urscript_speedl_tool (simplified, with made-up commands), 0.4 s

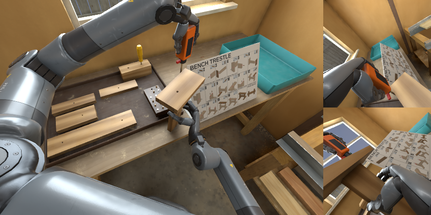R 63 494 366, -78 -2 63, 63 -1 78, 63, tips 17 8 124, 27 87 125, 6 87 125, -16 88 121. L 78 279 465, 3 100 2, -72 3 -69, 35, tips 16 -19 123, 26 -70 125, 6 -71 125, -14 -63 121. Base. Camera 1499, 0 80 60, 100 0 0

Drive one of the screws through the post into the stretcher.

right: speedl(in_tool([0.000, 0.000, 0.000, 0.00, 0.00, 0.00]), a=5)
right: rq_move(126)
right: set_thumb([0.000, 0.000, 0.000])
right: set_index([0.000, -0.002, -0.002])
right: set_middle([0.000, 0.000, 0.000])
right: set_ring([0.000, 0.000, 0.000])
left: speedl(in_tool([-0.005, 0.003, 0.000, 0.00, 0.00, 0.00]), a=5)
left: rq_move(200)
left: set_thumb([0.000, 0.000, 0.000])
left: set_index([0.000, 0.000, 0.000])
left: set_middle([0.000, 0.000, 0.000])
left: set_ring([0.000, 0.000, 0.000])
set_base([0.000, 0.000, 0.000])
